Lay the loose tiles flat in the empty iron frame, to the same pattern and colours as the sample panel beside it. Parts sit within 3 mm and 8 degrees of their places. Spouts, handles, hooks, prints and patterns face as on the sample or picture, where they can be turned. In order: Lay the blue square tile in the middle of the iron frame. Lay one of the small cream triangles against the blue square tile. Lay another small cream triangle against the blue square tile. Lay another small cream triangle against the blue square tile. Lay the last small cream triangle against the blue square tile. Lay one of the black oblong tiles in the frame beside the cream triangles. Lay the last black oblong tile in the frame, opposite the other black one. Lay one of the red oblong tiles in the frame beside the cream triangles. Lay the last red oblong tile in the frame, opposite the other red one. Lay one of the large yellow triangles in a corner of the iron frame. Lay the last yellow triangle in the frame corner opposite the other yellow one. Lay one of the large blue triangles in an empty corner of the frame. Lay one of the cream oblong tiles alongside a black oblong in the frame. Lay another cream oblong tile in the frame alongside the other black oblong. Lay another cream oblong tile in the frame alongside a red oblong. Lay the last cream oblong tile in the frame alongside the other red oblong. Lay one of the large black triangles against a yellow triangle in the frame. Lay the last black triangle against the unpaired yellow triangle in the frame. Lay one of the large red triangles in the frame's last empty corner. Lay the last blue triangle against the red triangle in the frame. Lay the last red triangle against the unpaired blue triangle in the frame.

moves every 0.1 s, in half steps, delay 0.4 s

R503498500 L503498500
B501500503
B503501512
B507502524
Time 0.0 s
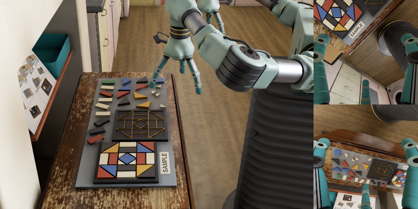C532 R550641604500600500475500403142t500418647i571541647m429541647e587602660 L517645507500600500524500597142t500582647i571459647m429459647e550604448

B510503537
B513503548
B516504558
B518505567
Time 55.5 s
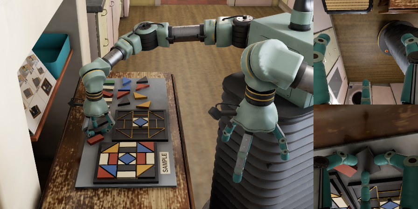C532 R445716539500600500563500578034t500474633i524513633m481510633e492639590 L552645416500600500449500586142t500582647i571459647m429459647e618604397

hold
hold
Rm504501499
hold
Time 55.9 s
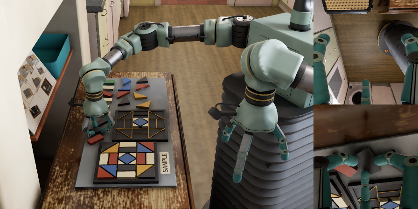C532 R445716539500600500563500578031t500476632i523513632m482508631e492639590 L552645416500600500449500586142t500582647i571459647m429459647e618604397

hold
R503494500
R503488500
R506478501i496498499m502502500
R511470502500502500500t500501500
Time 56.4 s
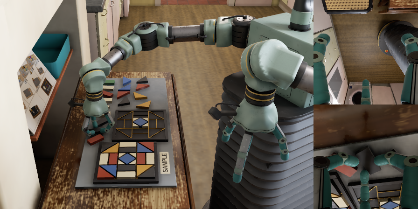C532 R445716539500600500563500578030t500476631i523513632m483507631e492639590 L552645416500600500449500586142t500582647i571459647m429459647e617604397

R529466499500506500500
R550464498500512500500m502501499
R582466498500520500500
R608468496500528500500
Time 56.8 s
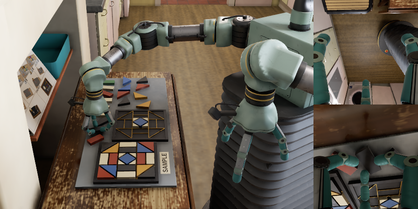C532 R446713539500600500563500578030t500477631i523513633m483508632e492638591 L552645416500600500449500586142t500582647i571459647m429459647e617604397

R628478497500532500500e511488546
R634490495500534500500i495498498
R624504495499530498500i495497497m503501499
R605510496499526498500i494497497m503500499
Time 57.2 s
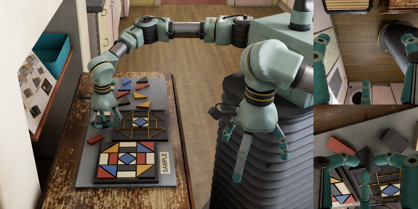C532 R458708538500600500571500571030t500477632i523513633m483508631e493635599 L552645416500600500449500586142t500582647i571459647m429459647e618604397

R575512498500518497500i495497497m503501499
R546510499500512497500i496498498m502501500
R523506498
hold
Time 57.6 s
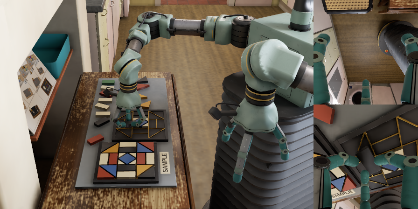C532 R480708538499600500583501556030t500477632i523513633m483508631e495635605 L552645416500600500449500586142t500582647i571459647m429459647e617604397

Rm502501499
hold
hold
R501502502500502500500
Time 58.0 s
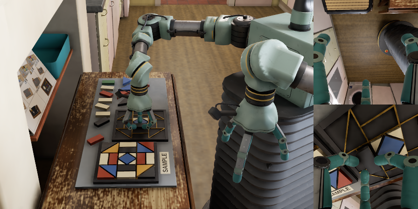C532 R486710537500600500586500551030t500477632i523513633m483508632e496637606 L552645416500600500449500586142t500582647i571459647m429459647e617604397

R501506502
R501512502
R501512502
R501512502
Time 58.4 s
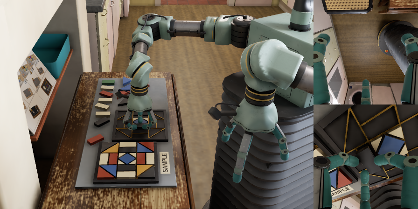C532 R486710537500600500586500551030t500477632i523513633m483508631e496637606 L552645416500600500449500586142t500582647i571459647m429459647e617604397

R503510500
hold
hold
hold
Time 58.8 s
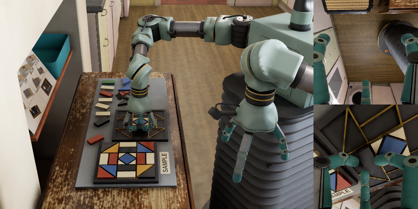C532 R486712537501600500586500551030t500477632i523513633m483508631e496638606 L552645416500600500449500586142t500582647i571459647m429459647e617604397

Rt500499500
R501498502i497499498m500502500
Rt500496501i500500499m496505501
Rt500495501i502501500m493506501
Rm493506501
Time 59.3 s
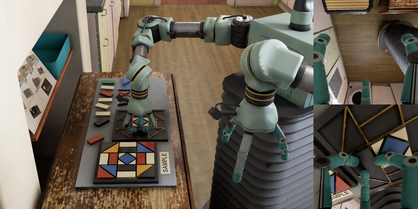C532 R486713537501600500586500551030t500477632i523513633m483508631e496639606 L552645416500600500449500586142t500582647i571459647m429459647e617604397

hold
hold
hold
hold
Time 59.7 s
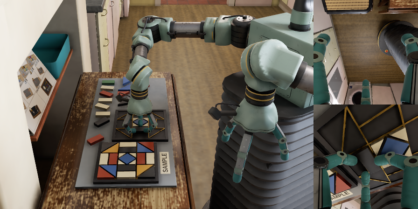C532 R486713537500600500586500551039t500472633i524514633m477513632e496639606 L552645416500600500449500586142t500582647i571459647m429459647e617604397

hold
R501496502
R501488502
R495480503501496502500
R478474511501486502500
R456478521500474500500
R426484533500458500500
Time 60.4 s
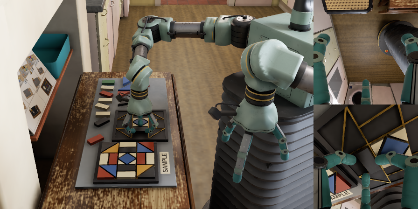C532 R486713538500600500586500551042t500471633i525514633m475515633e496639606 L552645416500600500449500586142t500582647i571459647m429459647e617604397

R404492544500442500500
R385498553498430501500
R380504556498428501500
R387508551498432501500
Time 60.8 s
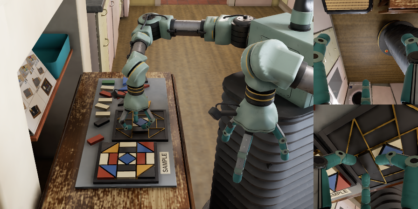C532 R479709540500600500578500562042t500471633i525514633m475515633e496635607 L552645416500600500449500586142t500582647i571459647m429459647e617604397

R405510543501442502500
R433510530501458502500
R462510520501472502500
R484506509
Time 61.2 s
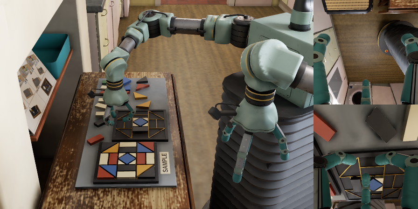C532 R458710550501600500546500589042t500471633i525514633m475515633e496633607 L552645416500600500449500586142t500582647i571459647m429459647e617604397

hold
hold
R503496500
hold
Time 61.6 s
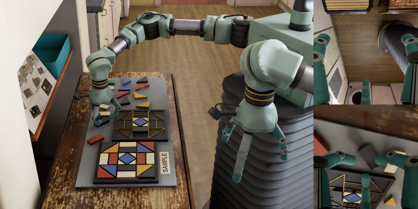C532 R448713554500600500527500596042t500471633i525514633m475515633e495634604 L552645416500600500449500586142t500582647i571459647m429459647e617604397

hold
R504504502
R505512504
R505516504
R504514502
R503508500
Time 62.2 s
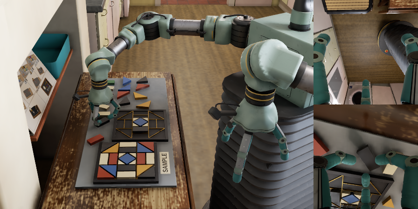C532 R448713554500600500527500596042t500471633i525514633m475515633e495634604 L552645416500600500449500586142t500582647i571459647m429459647e617604397

R503504500
hold
hold
hold
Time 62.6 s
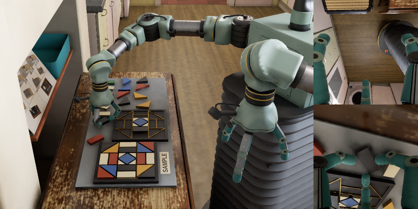C532 R449716554500600500527500596042t500471633i525514633m475515633e495636604 L552645416500600500449500586142t500582647i571459647m429459647e617604397

Rt500507500i495498500m505497500
hold
Ri495497500
Rt500499500i500499500m505497500
Rt500498499m505497499
Rm506498499
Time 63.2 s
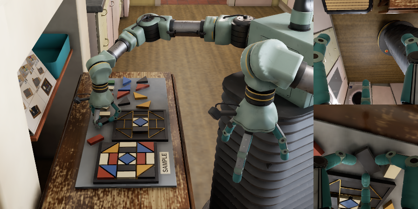C532 R449716554500600500527500596037t500474633i523513633m477514633e495636604 L552645416500600500449500586142t500582647i571459647m429459647e617604397

Ri499500499m506498499
Rt500501500i498499499m502500499
Rt500503499i494498497m504499497
Rt500504499i493497497m505499497
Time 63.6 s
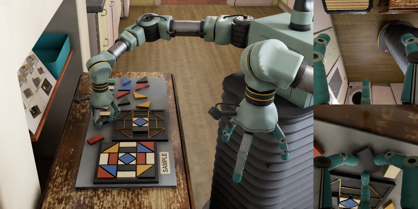C532 R449716554500600500527500596033t500475633i523513634m480510633e495636604 L552645416500600500449500586142t500582647i571459647m429459647e617604397

hold
hold
hold
hold
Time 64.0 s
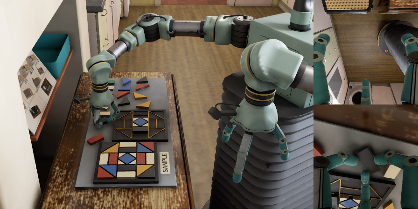C532 R449716554500600500527500596031t500476632i523513633m482509632e495636604 L552645416500600500449500586142t500582647i571459647m429459647e617604397

R503494500
R503488500
R506478501500502500500
R508470501500504500500t500501499
R525466504500514500500
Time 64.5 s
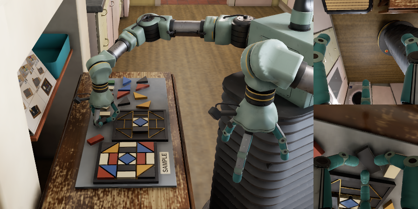C532 R449716554500600500527500596030t500477632i523513633m483508632e495636604 L552645416500600500449500586142t500582647i571459647m429459647e617604397

R546466509500526500500m504500498
R575466513500544500500i495497498m502501499
R599468518500558500500
R616478521500568500500
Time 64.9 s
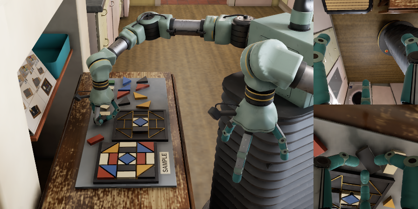C532 R450712555500600500530500596029t500477632i523513633m483508632e495634606 L552645416500600500449500586142t500582647i571459647m429459647e617604397

R621490522500572500500i494497497m503501499
R613504520499566498500m503500499
R598512516499556498500
R568512513499540498500
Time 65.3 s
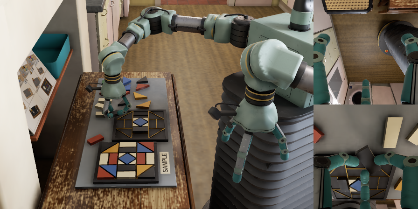C532 R465707557500600500558500582029t500477632i523513634m483508632e500632617 L552645416500600500449500586142t500582647i571459647m429459647e617604397

R543510506500526500500
R520504503i495497497m502501499
R510502500502504499500
hold
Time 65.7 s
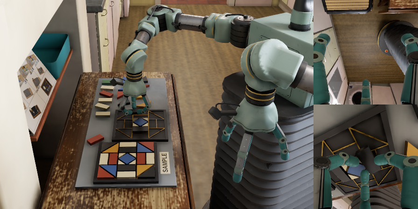C532 R483709561500600500583501556029t500477632i523513634m483507632e505634626 L552645416500600500449500586142t500582647i571459647m429459647e617604397

hold
hold
R503500500500502500500
R503506500
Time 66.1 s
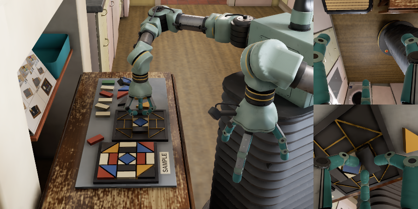C532 R485710561500600500586500551029t500477632i523513633m483507631e506635627 L552645416500600500449500586142t500582647i571459647m429459647e617604397

R503512500
R502514499
R502512499
R503510500
hold
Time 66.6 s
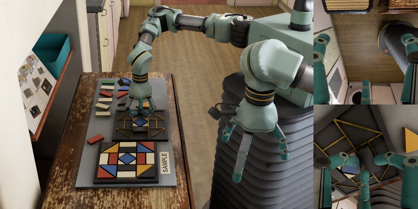C532 R486710561500600500586500551029t500477632i523513633m483507631e506635626 L552645416500600500449500586142t500582647i571459647m429459647e617604397

hold
hold
Rt500499500
Ri497498498m500503500
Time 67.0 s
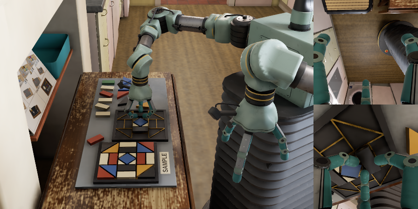C532 R486713561500600500586500551029t500477632i523513633m483507631e506636626 L552645416500600500449500586142t500582647i571459647m429459647e617604397

Rt500496501i500500499m496505501
Rt500495501i501501499m493507501
Rt500495501i502501500m493506501
hold
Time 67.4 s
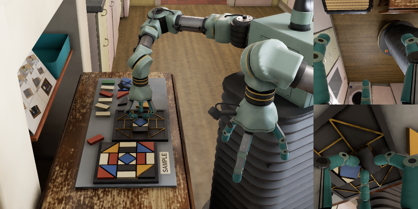C532 R486713561500600500586500551030t500477632i523513633m483507631e506636626 L552645416500600500449500586142t500582647i571459647m429459647e617604397

Rt500499500i501501500m498501500
hold
hold
hold
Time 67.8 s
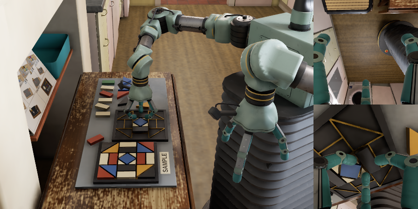C532 R486713561500600500586500551040t500471633i524514633m476514633e506636626 L552645416500600500449500586142t500582647i571459647m429459647e617604397

R500496500
R499488498
R497480495500498500500
R483476483498490501500
R467478467500482500500
R440484444500470500500e462490436
R422490428500460500500e451490407
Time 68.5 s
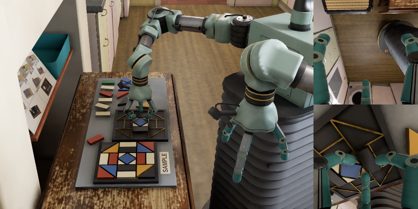C532 R485712561500600500586500551041t500471633i525514633m475514633e505636626 L552645416500600500449500586142t500582647i571459647m429459647e617604397

R407496414500452500500e448492390
R400498409498448501500e452494382
R399500407498446501500
R402502411500446503500
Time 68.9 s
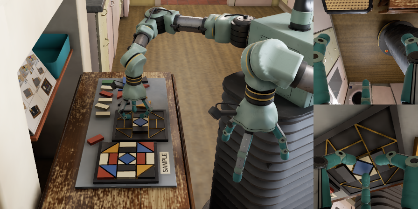C532 R476709552500600500577500564041t500471633i525514633m475514633e500634617 L552645416500600500449500586142t500582647i571459647m429459647e617604397

R410506419500452503500
R424512431500460503500
R446512452500472503500
R467510472500482503500
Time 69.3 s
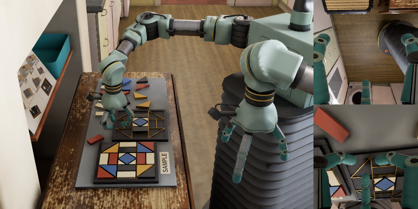C532 R458710536501600500552500585041t500471633i525514633m475514633e493633595 L552645416500600500449500586142t500582647i571459647m429459647e617604397

R487504489
hold
hold
R501498502500500500500
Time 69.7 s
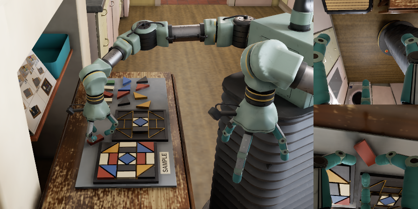C532 R447712526500600500534500594041t500471633i525514633m475514633e491635579 L552645416500600500449500586142t500582647i571459647m429459647e618604397

hold
hold
R501504502
R502512503
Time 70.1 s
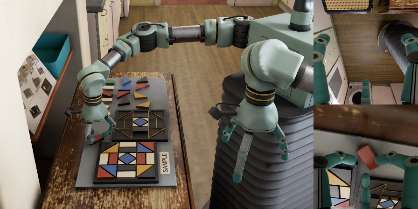C532 R446712525500600500533500594041t500471633i525514633m475514633e491636578 L552645416500600500449500586142t500582647i571459647m429459647e618604397

R502516503
R503514500
R503508500
R503504500
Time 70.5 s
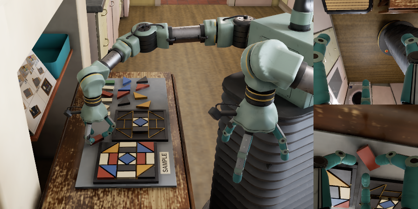C532 R446714525500600500533500594041t500471633i525514633m475514633e491636578 L552645416500600500449500586142t500582647i571459647m429459647e618604397

hold
hold
hold
Rt500506500i496497500m504497500
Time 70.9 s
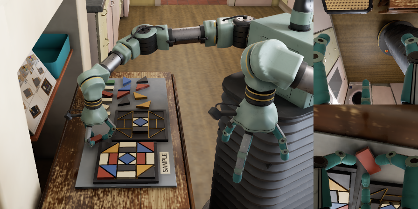C532 R446716525500600500533500594041t500471633i525514633m475514633e491638577 L552645416500600500449500586142t500582647i571459647m429459647e618604397

hold
Ri496497500m504498500
Rt500498500i500500499m505498500
Rm505498500
hold
Rt500500499i499500500m501500499
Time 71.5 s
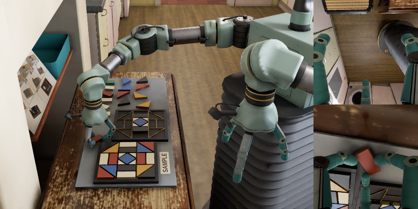C532 R446716525500600500533500594035t500475633i523513633m478512633e491638577 L552645416500600500449500586142t500582647i571459647m429459647e618604397

Rt500503499i496498499m503499498
Rt500504498i494497498m505498497
Rm505498497
Rt500503499
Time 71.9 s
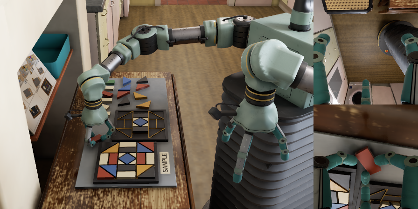C532 R446716525500600500533500594034t500473633i524513632m481510633e491638577 L552645416500600500449500586142t500582647i571459647m429459647e618604397

hold
hold
hold
R501494502
